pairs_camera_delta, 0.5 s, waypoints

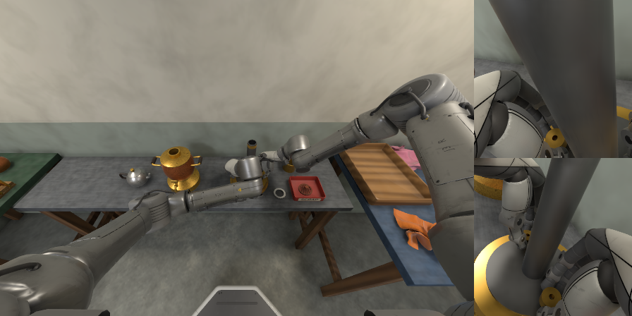R 116 77 802, -17 82 55, -76 -46 45, 19, tips 15 32 134, 25 66 136, 7 68 136, -11 62 131. L 8 77 800, 18 52 83, 76 47 -45, 18, tips 16 -33 134, 25 -67 135, 7 -68 135, -11 -62 131. Base. Head 0 46. Camera 684, 0 -69 -72

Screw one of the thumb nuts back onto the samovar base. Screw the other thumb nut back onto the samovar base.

R: position x=+1 y=+3 z=-1 rotation rx=+0.1 ry=+13.5 rz=+13.8 grip=-18 thumb thumb_x=+1 thumb_y=+16 thumb_z=-4 index index_x=-1 index_y=-7 index_z=-3 middle middle_x=-1 middle_y=-7 middle_z=-3 ring ring_x=+0 ring_y=-1 ring_z=+0 | L: position x=+1 y=+0 z=+0 rotation rx=+0.0 ry=+13.5 rz=+13.7 grip=-15 thumb thumb_x=+1 thumb_y=-13 thumb_z=-4 index index_x=-1 index_y=+8 index_z=-3 middle middle_x=+0 middle_y=+5 middle_z=-2 ring ring_x=+0 ring_y=+1 ring_z=+0 | base forward=+0 left=+0 turn_left=+0.0
